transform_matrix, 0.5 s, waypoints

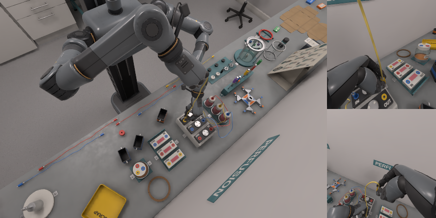R 588 -19 1374, 2 43 -90, 100 0 2, 0, tips 18 39 123, 24 59 127, 6 31 113, -14 43 56. L 599 34 963, -10 -40 -91, -96 28 -2, 0, tips 14 -39 121, 24 -58 126, 6 -46 119, -13 -40 64. Base. Camera 723 -299 1780, -27 29 -92, 63 77 6
right matrix: -0.005 1.000 0.018 0.588 0.903 -0.004 0.429 -0.019 0.429 0.019 -0.903 1.374; gripper: 0.000; thumb: 0.018 0.039 0.123; index: 0.024 0.059 0.127; middle: 0.006 0.031 0.113; ring: -0.014 0.043 0.056
left matrix: -0.262 -0.960 -0.100 0.599 -0.872 0.280 -0.402 0.034 0.414 -0.018 -0.910 0.963; gripper: 0.000; thumb: 0.014 -0.039 0.121; index: 0.024 -0.058 0.126; middle: 0.006 -0.046 0.119; ring: -0.013 -0.040 0.064
base: 0.000 0.000 0.000

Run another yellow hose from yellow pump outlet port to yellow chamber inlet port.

right matrix: -0.005 1.000 0.019 0.588 0.903 -0.004 0.429 -0.019 0.429 0.019 -0.903 1.374; thumb: 0.026 0.081 0.097; index: 0.021 0.014 0.101; middle: 0.006 0.028 0.110; ring: -0.013 0.043 0.056
left thumb: 0.025 -0.081 0.094; index: 0.021 -0.023 0.108; middle: 0.006 -0.031 0.110; ring: -0.013 -0.040 0.059
